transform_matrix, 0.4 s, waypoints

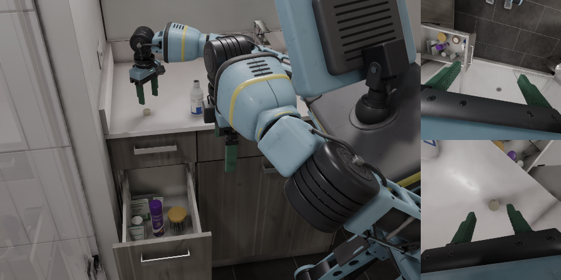R 588 -597 950, 0 1 -100, 67 74 0, 60. L 432 -18 1151, 0 0 -100, 0 100 0, 110. Camera 570 645 1681, -13 -79 -60, -99 16 0
right matrix: -0.739 0.674 0.001 0.588 0.674 0.739 0.005 -0.597 0.003 0.005 -1.000 0.950; gripper: 0.060
left matrix: -1.000 -0.001 0.001 0.432 -0.001 1.000 -0.001 -0.018 -0.001 -0.001 -1.000 1.151; gripper: 0.110

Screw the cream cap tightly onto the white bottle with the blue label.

right matrix: -0.739 0.674 0.004 0.591 0.674 0.739 0.002 -0.598 -0.001 0.004 -1.000 0.947
left matrix: -1.000 -0.002 0.001 0.432 -0.002 1.000 -0.001 -0.017 -0.001 -0.001 -1.000 1.151
